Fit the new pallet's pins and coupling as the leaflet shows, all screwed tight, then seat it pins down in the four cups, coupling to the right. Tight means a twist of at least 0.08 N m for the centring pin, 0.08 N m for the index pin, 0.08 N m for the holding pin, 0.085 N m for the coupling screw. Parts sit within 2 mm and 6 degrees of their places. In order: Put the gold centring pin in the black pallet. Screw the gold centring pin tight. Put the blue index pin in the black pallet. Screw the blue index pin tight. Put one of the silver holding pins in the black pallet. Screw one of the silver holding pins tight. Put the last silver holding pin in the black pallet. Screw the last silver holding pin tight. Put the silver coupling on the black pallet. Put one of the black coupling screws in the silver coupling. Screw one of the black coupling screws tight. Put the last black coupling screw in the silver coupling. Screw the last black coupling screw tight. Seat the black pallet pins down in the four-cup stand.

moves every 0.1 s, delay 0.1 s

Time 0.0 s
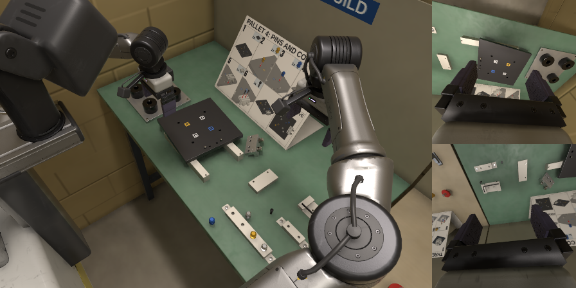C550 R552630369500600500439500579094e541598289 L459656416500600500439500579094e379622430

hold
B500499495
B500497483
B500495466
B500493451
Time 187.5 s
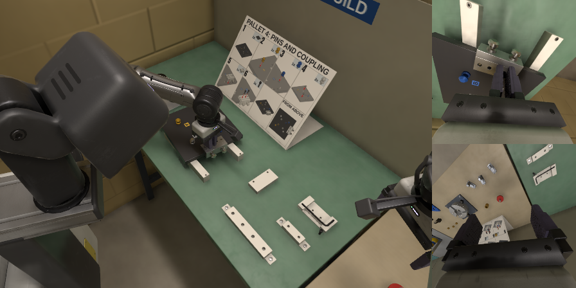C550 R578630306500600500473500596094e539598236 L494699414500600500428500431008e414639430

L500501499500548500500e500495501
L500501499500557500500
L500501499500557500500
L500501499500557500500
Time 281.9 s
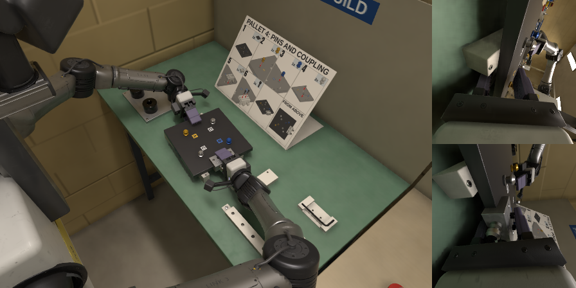C550 R502703405450519585490402516038e533650298 L481705442547541421521409465036e392655444

hold
hold
L501500499
L501500499501501501500
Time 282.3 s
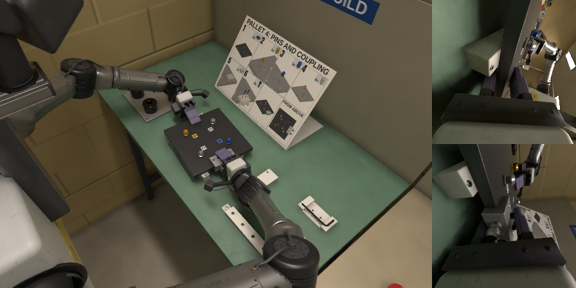C550 R502703405450519584490402516038e533650298 L481706442547539421520408466027e392655444

hold
hold
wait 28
R500498500 L501497499502500501500
R500494500498500499500 L501493499500500500500
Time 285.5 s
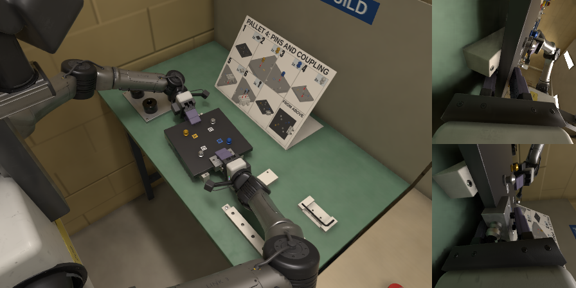C550 R503703405450519585490402516038e533650298 L481706441547538420519407467027e393656443

R499486501500500500500 L501486499498501499500
R500479503501500501500 L502479501496501498500
R501473506501500504500 L503476503493500500500
R500472506500500508500 L503475502489500502500
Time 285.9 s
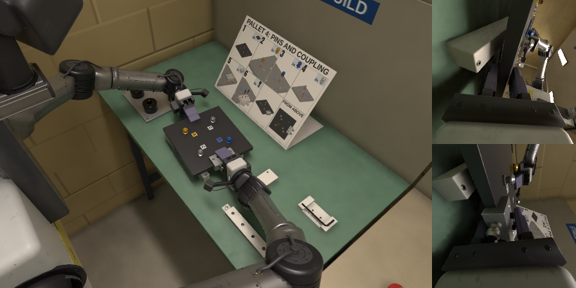C550 R502699404450516585493401515038e534649296 L481700441548530418517405474023e392655444

R500474505500500510500 L502476500488500503500
R499476504500501511500 L502479499487500504500
R499479505499501513500 L502483499486499506500
R500482506497501515500 L503486499485499508500
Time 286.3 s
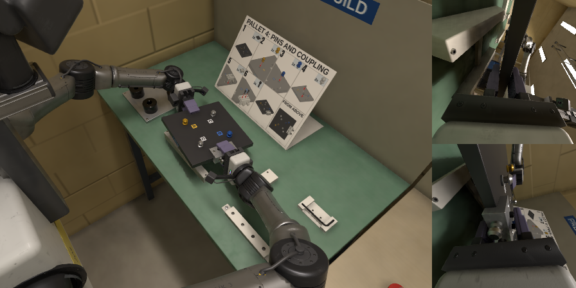C550 R503691404449508586510402515036e535646295 L480692441548515414521402495019e392655443

R499484506496501516500 L503487499485499510500
R499484506495502517500 L503487499486499512500
R499483506494502516500 L502487499487499513500
R499483506494501516500 L502486499489500513500
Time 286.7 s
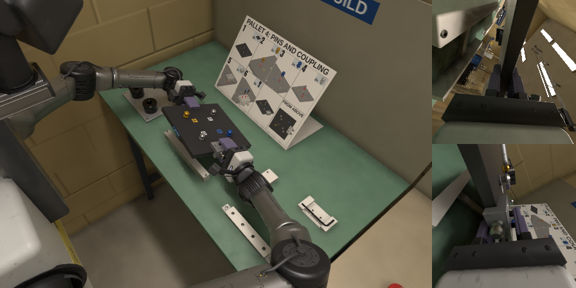C550 R503686404450501587534408521034e535646294 L480687441550502413536408518016e392656443

R499483506494501515500 L503484499490501513500
R498483506493501515500 L504483499490501514500
R498483506493501515500 L503483499490501514500
R498484505493500515500 L503484499490501514500
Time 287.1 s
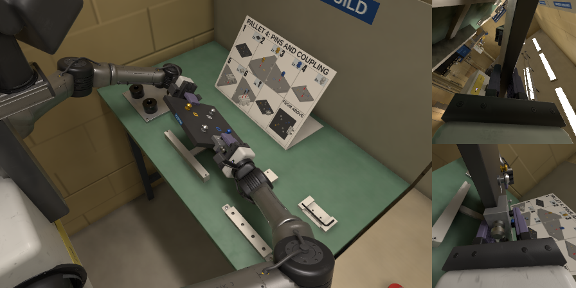C550 R503681405452501588556424532034e536641294 L480682442549501413557424531016e391653445

R497484505493500515500 L503484498490501514500
R497484505493501515500 L503484499490501514500
R497486505493501515500 L503485499490501514500e501490504
R498486505493501515500 L504486499491501514500
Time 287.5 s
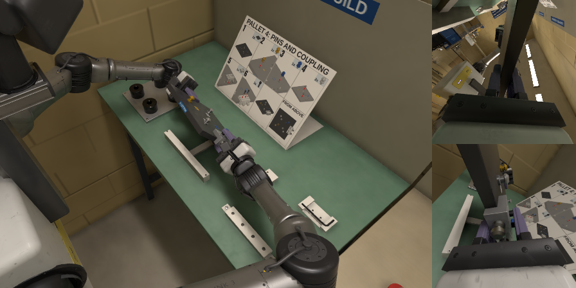C550 R503677405453501588572443539034e537637294 L480678442548501412573443539016e390649446

R497486505494500515500 L504486499491501514500
R497487505494500515500 L503487499490501514500
R497488505493501515500 L503488499490501514500
R497489505493501515500 L503489499490501514500
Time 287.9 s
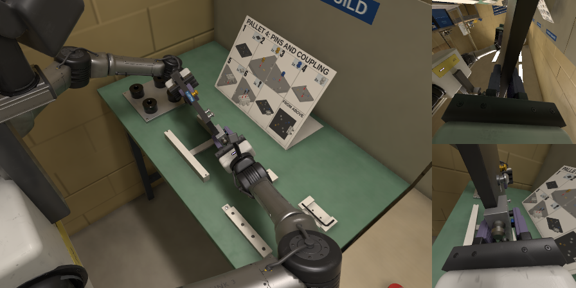C550 R502674405454501589583466544034e538634293 L480674442547502412583466544016e391646447

R497490505494501516500 L503490499491501514500
R497491505494501516500 L503491499491501514500
R497491505494501515500 L503491499490501514500
R497492505494501515500 L503493499490501514500
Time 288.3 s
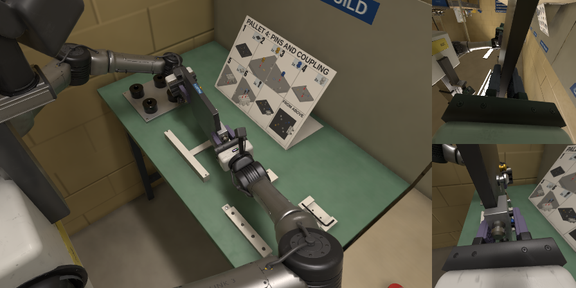C550 R502673404455501589589491545034e538633294 L480673442545502411589491545016e391644447

R497493505494501516500 L503493499491501514500
R497495505494502516500 L503494499491501514500
R497496505494502516500 L503496498491501514500
R497497505494502516500 L503497498490501514500
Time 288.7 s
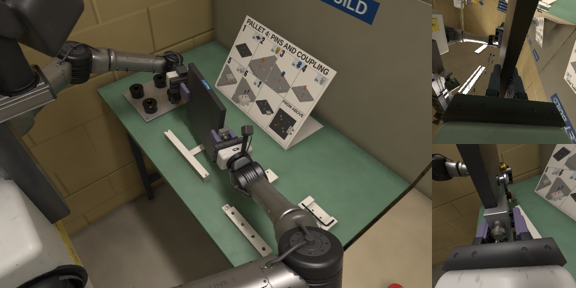C550 R501673404456501590589514543034e538632294 L480672442544502410589514544016e392643447

R498497505494502516500 L503498498490501514500e507497500
R498498505494502516500 L504498499491501514500
R498499505494502516500 L503499499491501515500
R497500505494502516500 L503500498491501515500
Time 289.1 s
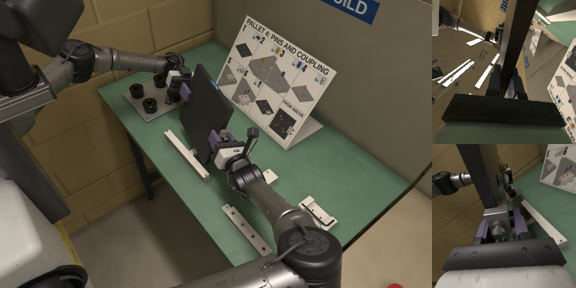C550 R500675404457501590583539539034e537633294 L480674442542501409583539539016e395641447

R497501505494502516500 L503501498491500515500
R498502505494502515500 L503502498492500514500
R498502505494502515500e498504505 L503502499492500514500
R497503505494503516500e498505504 L503503499492501515500
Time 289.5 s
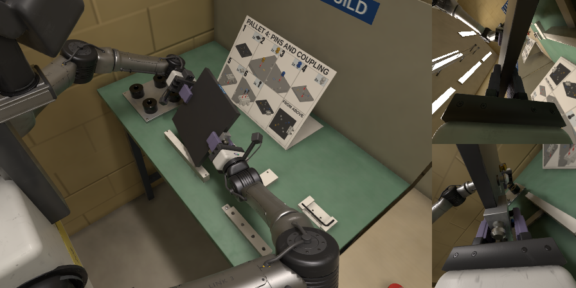C550 R499679404458501591570564532034e537635295 L479677442541501409570564532016e397642446

R497504505494503516500 L503504499492501515500
R498505505494502516500 L503505499492500515500
R499504505494502515500 L503505498492500515500
R498504506494502515500 L503505499492500515500
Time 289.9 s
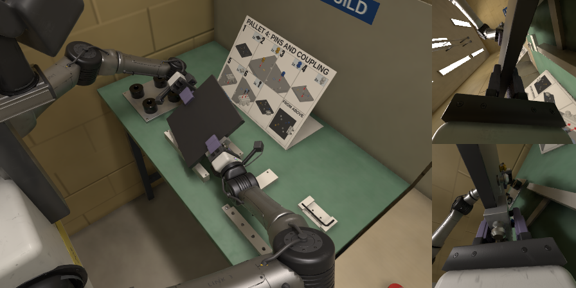C550 R498683403459500591553581524034e536637296 L479680442540502408553582524016e400643446

R498505506493503515500 L503505499492499515500
R498505505493503515500 L503505499494499516500
R498504505492503515500 L503505498496498517500
R499503506490503514500 L504506499498497517500
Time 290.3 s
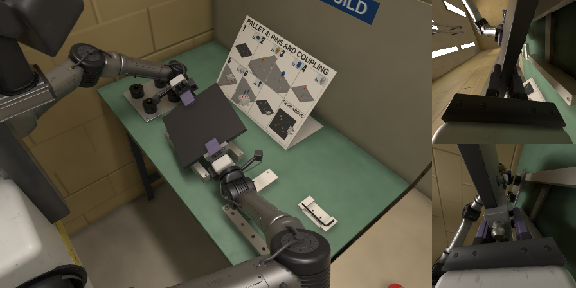C550 R497687403460500592535592515034e536640297 L479684442539502408534592517016e401644445

R498503506489503513500 L504506500500497518500
R498502506489503513500 L503507501503497519500
R498504505490503510500e499496505 L503511501507498517500
R499507505490502507500e499495505 L502514501509498515500
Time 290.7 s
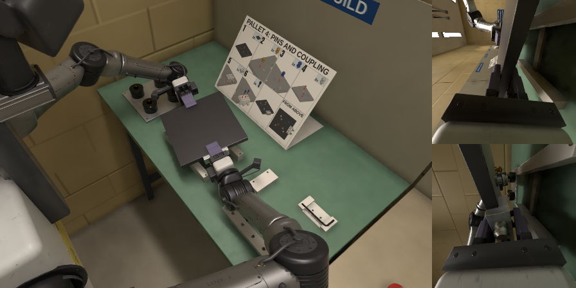C550 R496691403461506592515599500035e535641297 L479687442539509409509599514017e402643445

R499511505490501506500e498499506 L502518501509498514500
R499513505491501505500e497500507 L502519501509499513500
R500514504492501503500 L502519502510500510500
R501511505494500500500 L502517502510500506500
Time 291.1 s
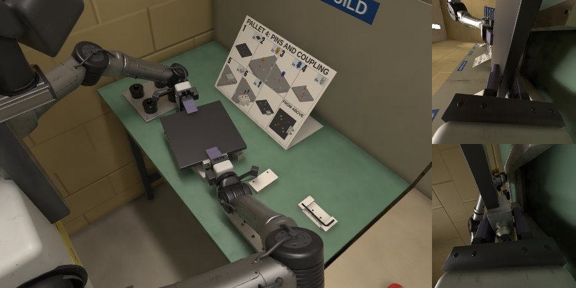C550 R495700403462513591505599488036e534643300 L479696442537523410491597521020e405642444

R501507505496500498500 L502514502509500503500
R500502505 L502509502508500503500
R500499505 L502505501
hold
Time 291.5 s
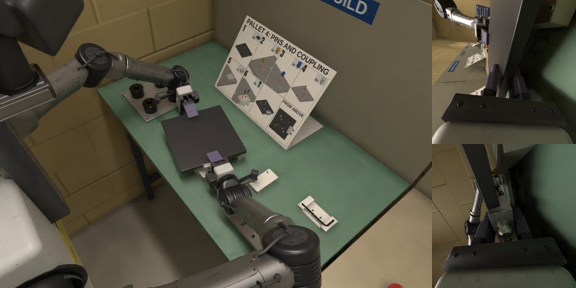C550 R496703403462516591505599484036e533644301 L479700443536528411488596525022e406643444

L502503500506500500500
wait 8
L502504500506500500513
hold
hold
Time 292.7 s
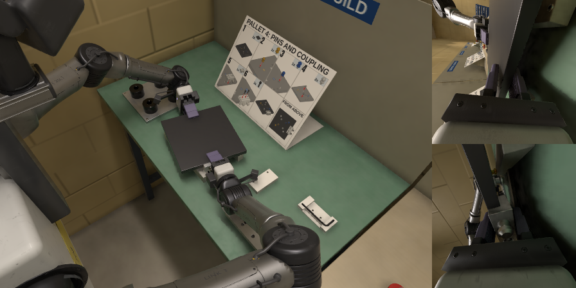C550 R496703403462517591505599484036e533644301 L479700443537528411487596525022e406643444

hold
hold
hold
L499500502
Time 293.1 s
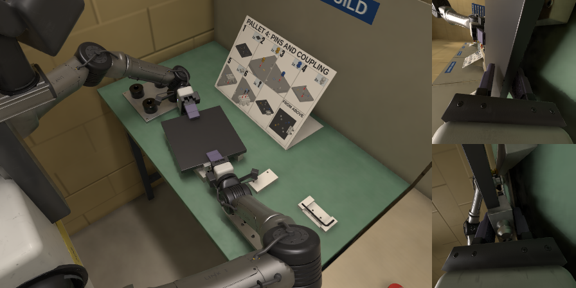C550 R496702403462517591506599484036e533643301 L480701442536532413488595529035e406642444

L496497510
L492493519
L488490522500498500500
L486489519499495499500
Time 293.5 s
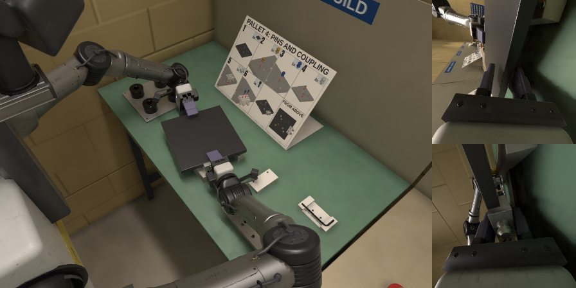C550 R496702403462517591506599484036e533643301 L477699447537533413487595530035e404641445

L482490512499489498500e466485511
L478490504499484497500e450481514
L475489499498482496500e441482511
L475489498498482496500
